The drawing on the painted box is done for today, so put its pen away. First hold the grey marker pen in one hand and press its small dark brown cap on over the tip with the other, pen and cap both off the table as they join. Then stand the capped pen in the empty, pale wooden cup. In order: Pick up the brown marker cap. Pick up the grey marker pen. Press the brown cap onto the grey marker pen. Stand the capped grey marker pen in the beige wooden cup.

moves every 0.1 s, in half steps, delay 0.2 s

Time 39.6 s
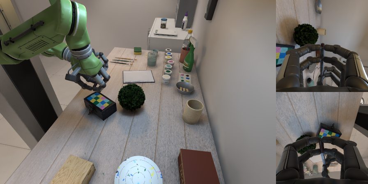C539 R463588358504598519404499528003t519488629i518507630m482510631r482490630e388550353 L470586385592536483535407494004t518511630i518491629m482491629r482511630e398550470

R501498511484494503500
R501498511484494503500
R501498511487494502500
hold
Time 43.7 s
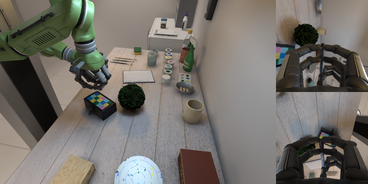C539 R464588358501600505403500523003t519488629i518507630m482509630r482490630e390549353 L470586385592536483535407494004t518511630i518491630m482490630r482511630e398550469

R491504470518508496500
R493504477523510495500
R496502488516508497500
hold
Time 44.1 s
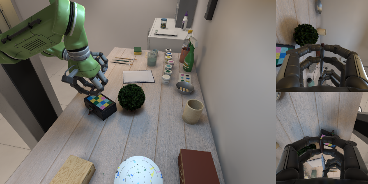C539 R462589352503599514404499526003t519488629i518507630m482509630r482490630e387549353 L470586385592536483535407494004t518511630i518491630m482490630r482511630e398550470

hold
hold
hold
hold
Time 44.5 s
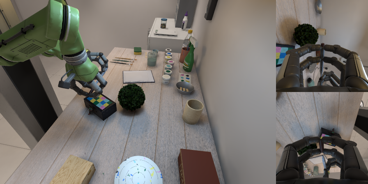C539 R462589351505598519404499529003t519488629i518507630m482509630r482490630e387550352 L470586385592536483536407494004t518511630i518491630m482490630r482511630e398550470

R497500501
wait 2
R499498502502500501500
hold
R501498504
R501498509503498499500
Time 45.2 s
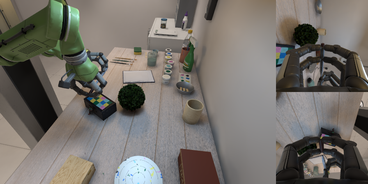C539 R462589351504598519404499529003t519488629i518507629m482509630r482490630e387550352 L470586385592536483535407494004t518511630i518491630m482490630r482511630e398550470

R502498513
R502500518503500499500
R501502522
R501502523i500488492m500484490
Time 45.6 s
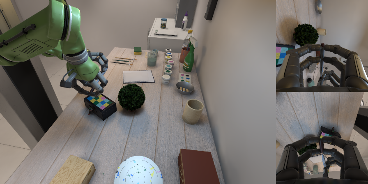C539 R462589352504598521404498528003t519488629i518507629m482509630r482490630e387550352 L470586385592536483536407494004t518511630i518491630m482490630r482511630e398550470

R501502522
R501500515
R501500511
R499500508
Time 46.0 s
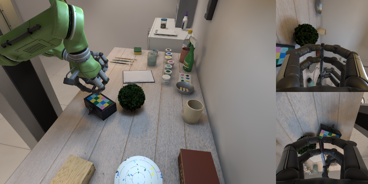C539 R463589357505598521404499528003t519488629i518507630m482509630r482489630e387551353 L470586385592536483536407494004t518511630i518491630m482490630r482511630e398550470

R500498506
R501494504
R501492503
R501490503
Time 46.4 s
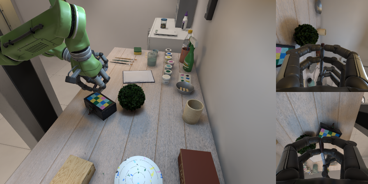C539 R463589359505598521404499528003t519488629i518507630m482509630r482489630e387551353 L470586385592536483535407494004t518511630i518491630m482490630r482511630e398550470

R503492503498498499500
R503494505494498500500
R500496506489496502500
R499498508484494503500 Li500513492r500484490
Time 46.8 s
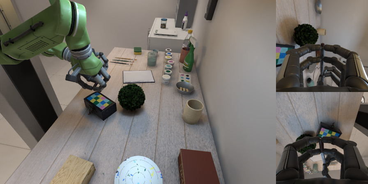C539 R464588359505598521404499528003t519488629i518507630m482509630r482490630e388550352 L470586385592536483535407494004t518511630i518491630m482491630r482511630e398550470

R501498511482492502500
R500500513484494503500
R501498511489496502500
hold
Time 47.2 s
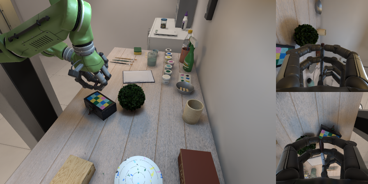C539 R464588359502599511403500524003t519488629i518507630m482509630r482489630e389549353 L470586385592536484536407494004t518511630i518491630m482490630r482511630e398550470

hold
hold
Rt500506497i500491494m500488492r500511493
Rt500502499i500497498m500495498r500504498
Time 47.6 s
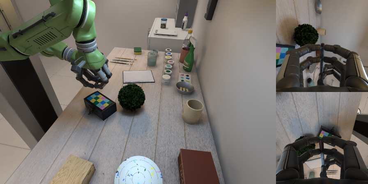C539 R464588361501600506403500522003t519488629i518507630m482509630r482489630e390549353 L470586385592536483535407494004t518511630i518491630m482490630r482511630e398550470

Rt500499500i500501500m500501500r500499500
Rt500498500
Rt500498500i500502500m500502500r500498500
Rt500498500i500503500m500503500r500498500
Rt500498499i500504500r500497499
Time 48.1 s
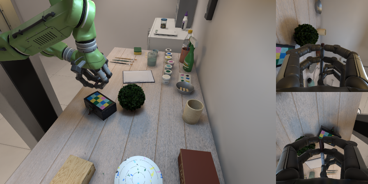C539 R464588360501600506403500522005t519487629i518508630m482510630r482489631e390549353 L470586385592536483535407494004t518511630i518491630m482490630r482511630e398550469

Rt500499500m500503501r500498500
Rt500501500i500503501m500503501
Rt500501500i500503501
Rm500503501
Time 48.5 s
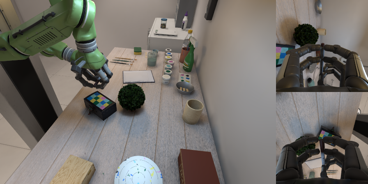C539 R464588360501600506403500523010t519484629i518510629m482512629r482486630e390549353 L470586385592536483535407494004t518511630i518491630m482490630r482511630e398550470

R497500497i500503502
R496500494t500502502i500503502m500503502r500503500
Rt500504502i500502502m500502501r500505500
Rm500501501
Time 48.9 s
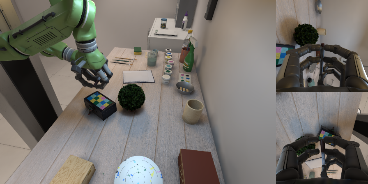C539 R464588360501600506403500523010t519485629i518511629m482513629r482485630e390549353 L470586385592536483535407494004t518511630i518491630m482490630r482510630e398550470

R498502499t500504500r500505500
Rt500504500r500505500
Rt500501499i500497498m500498499r500503498
Rt499504497i500490495m500491496r500508495
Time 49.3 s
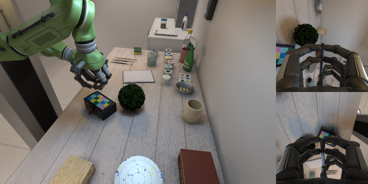C539 R464588360501600506403500523008t519489631i518513631m482514630r482490631e390549353 L470586385592536483535407494004t518511630i518491630m482490630r482510630e398550470

Rt499507494i500484490m500485491r500513490
Rt500509494i500484491m500484491r500514491
Rt500508495i500486493
hold
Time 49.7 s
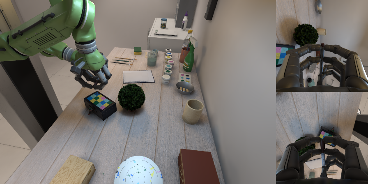C539 R464588360501600506403500523004t518491629i518510629m482513630r482492629e390549353 L470586385592536483535407494004t518511630i518491630m482490630r482510630e398550470

Rm500485490
Ri500487492
R499498502
R499498508
R499498515
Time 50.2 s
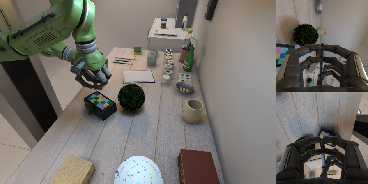C539 R464588360501600506403499523003t518491629i518510629m482513630r482492629e390549353 L470586385592536483535407494004t518511630i518491630m482490630r482510630e398550470

R501498522
R502498524
R503496522
R501496517
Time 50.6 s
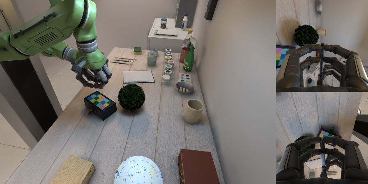C539 R464588362501600506403500523003t518491629i518510629m482513630r482492629e390549353 L470586386592536483535407493004t518511630i518491630m482490630r482510630e398550470

R499496510
R497496503
R497496497
R496498492
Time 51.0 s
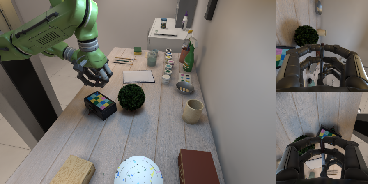C539 R465588363501600505403500523003t518491629i518510629m482513630r482492630e391549353 L470586386592536484535407493004t518511630i518491630m482490630r482510630e398550471

R496498494
hold
hold
hold
